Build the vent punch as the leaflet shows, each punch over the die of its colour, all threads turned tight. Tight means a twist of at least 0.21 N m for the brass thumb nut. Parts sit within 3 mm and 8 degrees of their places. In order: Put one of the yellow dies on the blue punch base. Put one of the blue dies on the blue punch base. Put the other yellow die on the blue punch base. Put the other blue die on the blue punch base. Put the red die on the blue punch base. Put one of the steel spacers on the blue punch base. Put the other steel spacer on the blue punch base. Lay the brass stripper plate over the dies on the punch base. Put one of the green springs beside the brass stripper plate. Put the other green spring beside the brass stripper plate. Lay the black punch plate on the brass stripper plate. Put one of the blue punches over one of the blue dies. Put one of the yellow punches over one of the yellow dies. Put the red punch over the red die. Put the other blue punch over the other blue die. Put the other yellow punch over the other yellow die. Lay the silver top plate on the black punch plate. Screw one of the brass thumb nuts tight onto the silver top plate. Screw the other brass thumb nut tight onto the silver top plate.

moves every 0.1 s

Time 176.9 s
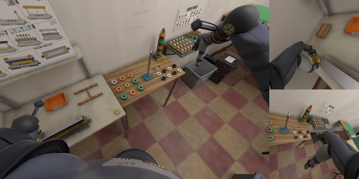C554 R570586359500600500519500598096t515488623i521606624m504606625r487607622l472604602e611577280 L373650284500600499600500503023t515473624i524435625m506435625r490458556l478458551e413618207

L501503501
L501503500
L500504500
L500504500
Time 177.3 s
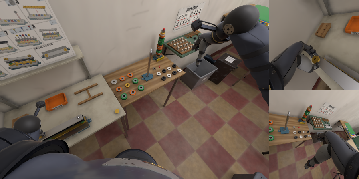C554 R570586359500600500519500598096t515488623i521606624m504606625r487607622l472604602e611577280 L373651284500600499600500503023t515473624i524435625m506435625r490458556l478458551e413619207

L500504500
L500503500
L500502500
hold
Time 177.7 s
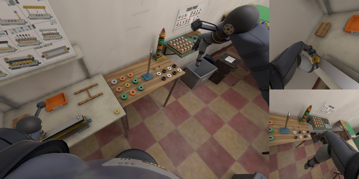C554 R570586359500600500519500598096t515488623i521606624m504606625r487607622l472604602e611577280 L373652284500600499600500503023t515473624i524435625m506435625r490458556l478458551e414619207

hold
hold
L496501500t500495499i500502500m500503499
L493501498501500500500t501500500i500501500m500501500e497496496
L491501493t500501500i500498500m500498500e493490489
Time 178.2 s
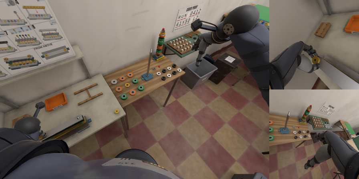C554 R570586359500600500519500598096t515488623i521606624m504606625r487607622l472604602e610577280 L371653284500600500600500503026t516477625i524436625m506436625r490458556l478458551e413618206

L489501488t500500499i500495500m500495500e494488486
L485501488t499499499i500494500m500494500
L483501492
L482500500t500493499
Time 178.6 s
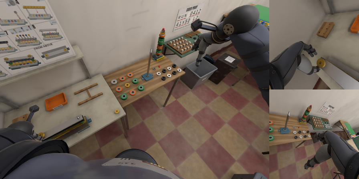C554 R570586359500600500519500598096t515488623i521606624m504606625r487607622l472604602e610577281 L367653280500600500600500503040t512485624i524430625m506430625r490458556l478458551e411615203

L484500508t502491499
L489500515t505490499
L496500519t509491500
L505500519t512495500
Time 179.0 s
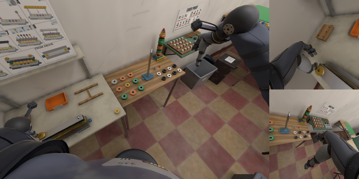C554 R570586359500600500519500598096t515488623i521606624m504606625r487607622l472604602e611577281 L363653286500600500600500503025t511469622i524430625m506429625r490458556l478458551e408616207

L512501515t511502501
L517501507t507507502e501503504
L518501499t503510502
L513500491t498506501i500499500
